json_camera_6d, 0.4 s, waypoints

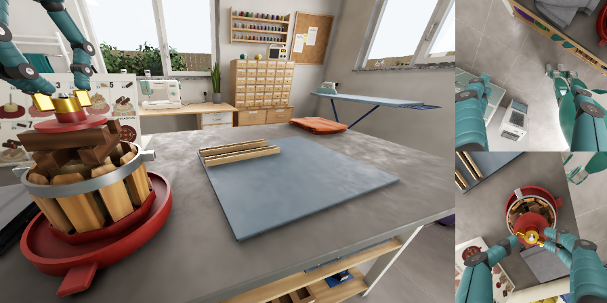R -226 -97 204, -1 90 44, -7 44 -90, 42, tips 0 -30 146, 12 29 147, -12 29 146. L -402 2 -257, -1 90 44, 74 -29 61, 126, tips 0 75 145, 12 -74 147, -12 -74 147. Base. Head -42 26. Camera 1071, 0 -90 -44
{"right": {"position": [-0.226, -0.097, 0.204], "rotation": [0.997, 0.041, -0.059, -0.072, 0.437, -0.897], "gripper": 0.042, "thumb": [0.000, -0.030, 0.146], "index": [0.012, 0.029, 0.147], "middle": [-0.012, 0.029, 0.146]}, "left": {"position": [-0.402, 0.002, -0.257], "rotation": [-0.674, -0.325, 0.663, 0.739, -0.290, 0.608], "gripper": 0.126, "thumb": [0.000, 0.075, 0.145], "index": [0.012, -0.074, 0.147], "middle": [-0.012, -0.074, 0.147]}, "base": [0.000, 0.000, 0.000], "head": [-0.738, 0.452]}

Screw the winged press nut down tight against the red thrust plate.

{"right": {"position": [-0.225, -0.079, 0.214], "rotation": [0.997, 0.034, -0.063, -0.072, 0.438, -0.896], "gripper": 0.042, "thumb": [0.000, -0.030, 0.146], "index": [0.012, 0.029, 0.147], "middle": [-0.012, 0.029, 0.147]}, "left": {"position": [-0.402, 0.002, -0.256], "rotation": [-0.674, -0.324, 0.664, 0.739, -0.291, 0.608], "gripper": 0.126, "thumb": [0.000, 0.075, 0.145], "index": [0.012, -0.074, 0.147], "middle": [-0.012, -0.074, 0.147]}, "base": [0.000, 0.000, 0.000], "head": [-0.737, 0.452]}
